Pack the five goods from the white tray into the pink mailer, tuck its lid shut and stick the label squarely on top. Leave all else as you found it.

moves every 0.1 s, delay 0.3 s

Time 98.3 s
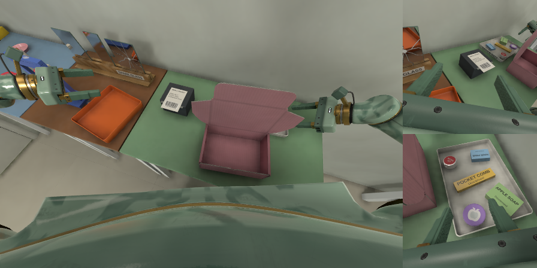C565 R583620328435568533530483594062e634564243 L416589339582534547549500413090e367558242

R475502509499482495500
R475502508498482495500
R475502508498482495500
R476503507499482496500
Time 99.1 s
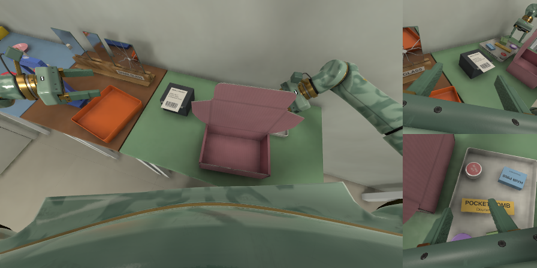C565 R562623336438578493474487596062e619573273 L416589339582534547549500413090e367558242

R476503506499482496500
R476503506499482495500
R475502506499482495500
R475502506498483496500
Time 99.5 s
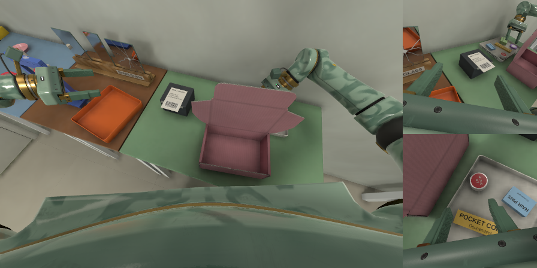C565 R552624339448582476448492585062e608571287 L416589339582534547549500413090e367558242

R480502505499486497500
R486502504500490497500
R493501502
hold
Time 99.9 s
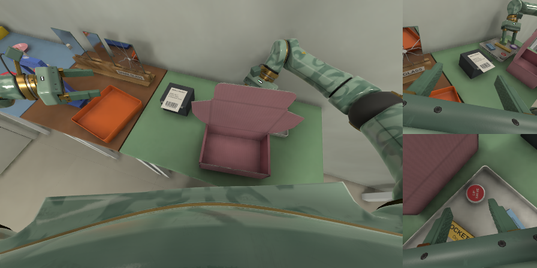C565 R541625341462584462428499569062e594568299 L416589339582534547549500413090e367558242

R501500499500500500500
hold
R500499500
R500499500500501500500
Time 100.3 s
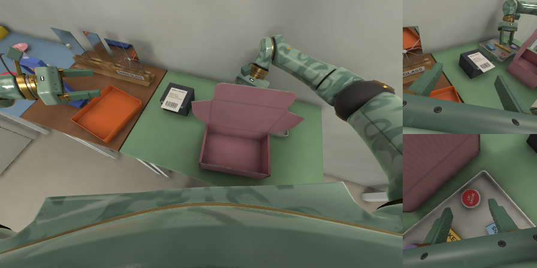C565 R539626342466585459423500564062e591567301 L416589339582534547549500413090e367558242

R501499500500504500500
R503500500499508499500
R504500501499512498500
R504500501499516498500e511510489
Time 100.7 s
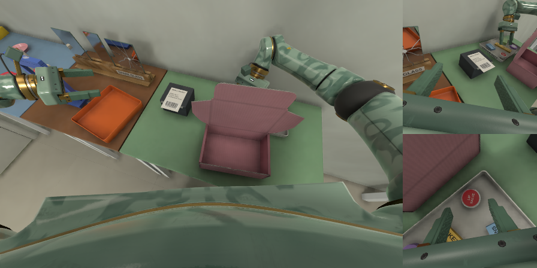C565 R539626342466585460424500565062e592567300 L416589339582534547549500413090e367558242

R505500501499518498500
R505500501499518497493
R505499502499518497500
R505500502499519497500
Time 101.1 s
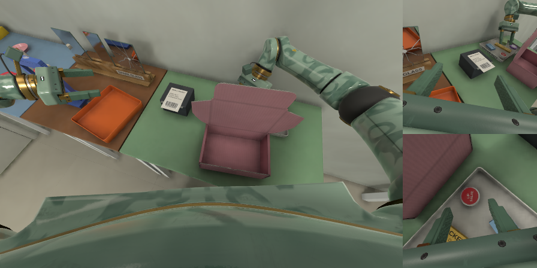C565 R540626342460585466439503579062e596570296 L416589339582534547549500413090e367558242

R505500501499519497500
R504500501499518497500
R505500502499518498500
R505500502499518498500
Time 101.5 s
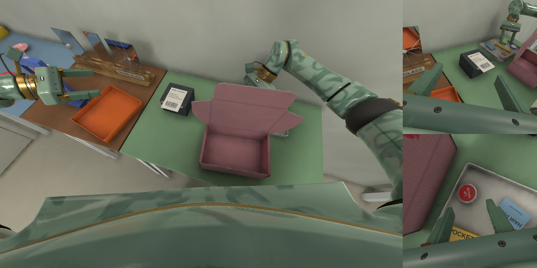C565 R542626343456587476463507593055e601573292 L416589339582534547549500413090e367558242

R505500501499519497500
R504500501499519497500e506509488
R504500502499518497500e504509488
R505500502499518497500
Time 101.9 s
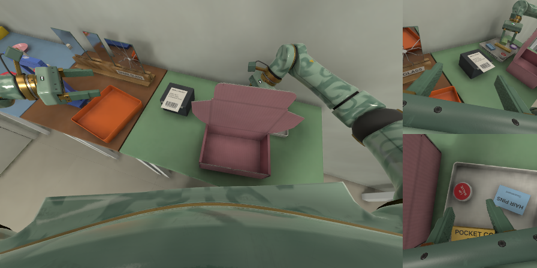C565 R544626344454588487490509599055e605576287 L416589339582534547549500413090e367558242

R505500502499518497500
R505500501499518498500
R505500501499519498500
R505500502499519497500
